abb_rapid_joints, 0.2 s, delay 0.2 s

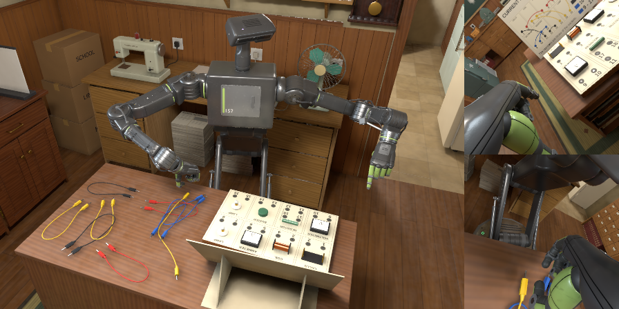R joints 73 54 -87 105 115 -85 -95, 336 -195 844, -1 0 -100, -80 60 0, 12, tips 17 28 106, 17 66 108, 6 44 74, -10 40 66, -21 39 60. L joints -17 70 42 100 90 -82 -24, 381 503 969, 0 -1 -100, -92 39 0, 72, tips 15 12 123, 15 -106 124, 6 -44 74, -10 -40 66, -22 -39 60. Torso joints 382. Base. Camera 1494 65 1827, -81 -6 -58, -8 100 1
T_ROB_R: MoveAbsJ [73.1,53.8,-87.0,105.3,114.9,-84.6,-95.2], vmax, fine, tool0;
T_ROB_R: g_MoveTo 11.8;
T_ROB_R: Set_thumb [17.3,28.2,106.1];
T_ROB_R: Set_index [17.3,66.0,107.9];
T_ROB_R: Set_middle [6.4,43.9,74.3];
T_ROB_R: Set_ring [-10.2,40.2,66.2];
T_ROB_R: Set_little [-21.5,39.5,59.6];
T_ROB_L: MoveAbsJ [-16.9,69.9,41.7,100.3,89.5,-82.2,-23.8], vmax, fine, tool0;
T_ROB_L: g_MoveTo 72.0;
T_ROB_L: Set_thumb [15.1,12.3,123.0];
T_ROB_L: Set_index [15.3,-105.6,123.7];
T_ROB_L: Set_middle [6.3,-43.9,74.4];
T_ROB_L: Set_ring [-10.1,-39.9,66.4];
T_ROB_L: Set_little [-21.5,-38.6,60.1];
Set_torso [381.9];
Set_base [0.0,0.0,0.0];

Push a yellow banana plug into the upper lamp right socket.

T_ROB_R: MoveAbsJ [74.7,44.4,-88.8,102.9,110.7,-99.8,-114.9], vmax, fine, tool0;
T_ROB_R: g_MoveTo 11.9;
T_ROB_R: Set_thumb [17.2,28.0,106.1];
T_ROB_R: Set_index [17.2,66.0,107.9];
T_ROB_R: Set_middle [6.4,44.0,74.5];
T_ROB_R: Set_ring [-10.3,40.6,66.2];
T_ROB_R: Set_little [-21.3,39.5,59.7];
T_ROB_L: MoveAbsJ [-16.9,69.8,41.7,100.3,89.5,-82.1,-23.9], vmax, fine, tool0;
T_ROB_L: Set_thumb [15.0,12.0,123.1];
T_ROB_L: Set_index [15.4,-105.7,124.1];
T_ROB_L: Set_middle [6.4,-43.4,75.1];
T_ROB_L: Set_ring [-10.1,-40.2,66.1];
T_ROB_L: Set_little [-21.3,-38.6,60.1];
Set_base [0.0,0.1,0.0];
